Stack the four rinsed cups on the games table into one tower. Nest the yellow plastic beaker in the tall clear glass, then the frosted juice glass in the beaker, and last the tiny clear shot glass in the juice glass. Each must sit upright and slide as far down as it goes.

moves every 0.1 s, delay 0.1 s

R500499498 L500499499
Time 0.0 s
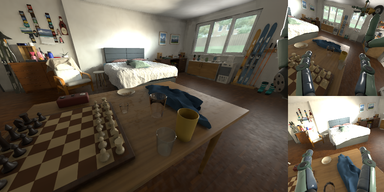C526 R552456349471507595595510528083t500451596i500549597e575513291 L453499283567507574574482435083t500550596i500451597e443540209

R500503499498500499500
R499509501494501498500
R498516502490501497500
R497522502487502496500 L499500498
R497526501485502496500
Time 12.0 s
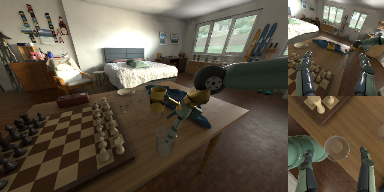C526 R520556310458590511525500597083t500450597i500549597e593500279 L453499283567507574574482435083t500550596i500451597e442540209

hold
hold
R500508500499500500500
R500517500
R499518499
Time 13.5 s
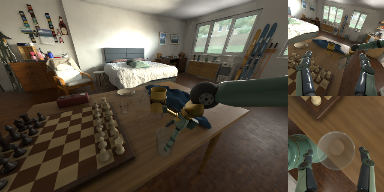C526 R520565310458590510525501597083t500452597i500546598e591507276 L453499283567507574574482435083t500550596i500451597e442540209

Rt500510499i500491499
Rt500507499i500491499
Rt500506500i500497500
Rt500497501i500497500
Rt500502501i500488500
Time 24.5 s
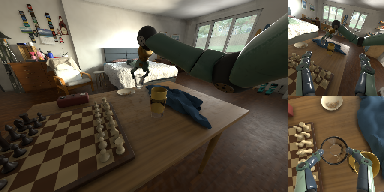C526 R499528363484585551595500531041t500471596i500523597e551513304 L454499282567507574574482435083t500550596i500451597e443540209

R543487492500510500500
R539493493500508500500
R528499495500505500500
R517503496500502500500
R508503498
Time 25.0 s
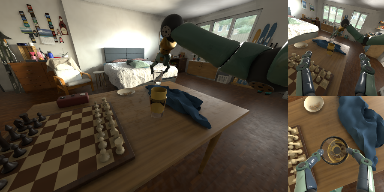C526 R519524360491585552599500516041t500471596i500523597e568510298 L453499283567507574574482435083t500550596i500451597e443540209

R502502499
hold
hold
hold
hold
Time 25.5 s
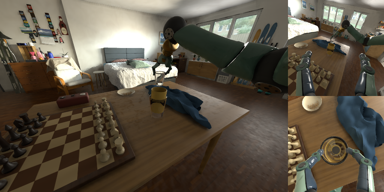C526 R520525360491585552599500516041t500471596i500523597e568510298 L454499283567507574574482435083t500550596i500451597e443540209

hold
R499499498
hold
hold
hold
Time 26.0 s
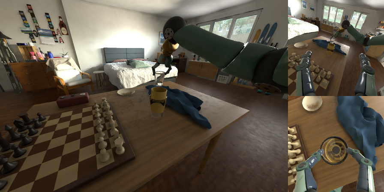C526 R520525360491585552599500516041t500471596i500523597e568510298 L454499283567507574574482435083t500550596i500451597e443540209

R501503499
R502507499
R502514498500501499500e503502497
R501520498
R500523499500500500500
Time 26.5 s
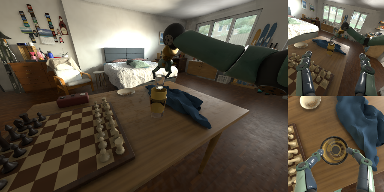C526 R521530359492585552599500515041t500471596i500523597e569511297 L454499283567507574574482435083t500550596i500451597e443540209

R500523499
R500520499
R500514499
R500509498
R500505498
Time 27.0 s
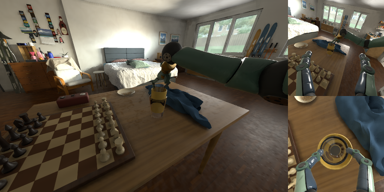C526 R521541360492585552599500516041t500471596i500523597e569515294 L454499283567507574574482435083t500550596i500451597e443540209

hold
hold
hold
R500499499t500507500i500488498
Rt500499500i500499500
